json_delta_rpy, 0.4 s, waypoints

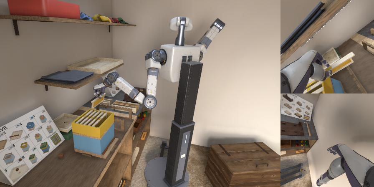R 412 -469 462, 0 0 -100, 100 0 0, 96, tips 15 -12 123, 21 106 124, 4 106 125, -13 107 122, -28 104 102. L 235 602 309, 8 11 -99, -71 -69 -13, 3, tips 15 -34 125, 16 -58 126, 6 -45 64, -10 -42 58, -22 -41 53. Base. Camera -990 971 835, 80 -49 -36, -50 -86 5

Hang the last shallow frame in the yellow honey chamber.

{"right": {"position": {"x": -0.2, "y": -0.1, "z": 0.0}}, "left": {"position": {"x": -148.8, "y": 25.8, "z": 17.9}, "rotation": {"roll": -3.9, "pitch": 3.2, "yaw": -0.6}, "grip": 0.00, "thumb": {"thumb_x": 0.2, "thumb_y": -9.2, "thumb_z": -2.8}, "index": {"index_x": 1.1, "index_y": 8.5, "index_z": -2.9}, "middle": {"middle_x": -0.1, "middle_y": 0.6, "middle_z": 0.5}, "ring": {"ring_x": -0.2, "ring_y": -0.2, "ring_z": -0.1}, "little": {"little_x": 0.8, "little_y": 0.8, "little_z": 0.5}}, "base": {"forward": -0.1, "left": 0.0, "turn_left": 0.0}}
